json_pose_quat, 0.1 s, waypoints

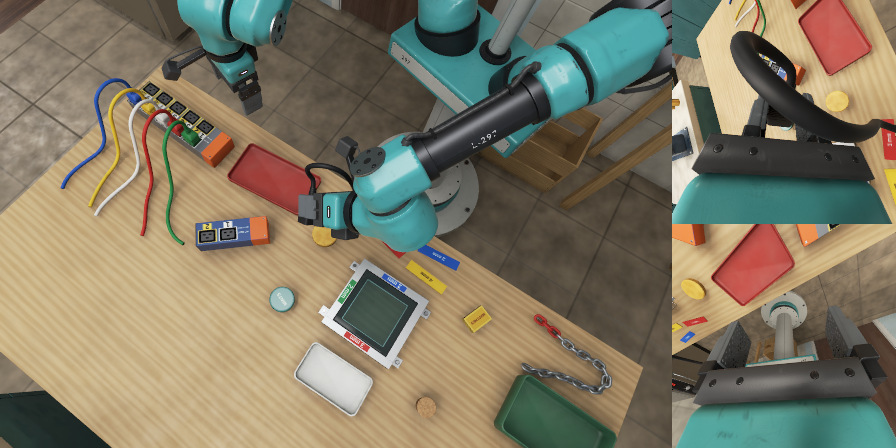R 674 -180 255, 0 0 -100, -8 -100 0, 94. L 720 105 254, 28 -71 -65, -77 23 -59, 33. Camera 885 317 895, -25 -24 -94, -75 66 4
{"right": {"position": [0.674, -0.180, 0.255], "rotation": [0.000, -0.999, 0.039, 0.001], "gripper": 0.094}, "left": {"position": [0.720, 0.105, 0.254], "rotation": [0.063, 0.459, -0.782, 0.417], "gripper": 0.033}}

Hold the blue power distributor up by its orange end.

{"right": {"position": [0.688, -0.169, 0.241], "rotation": [0.000, -0.998, 0.066, 0.001]}, "left": {"position": [0.716, 0.106, 0.261], "rotation": [0.085, 0.483, -0.755, 0.435], "gripper": 0.023}}
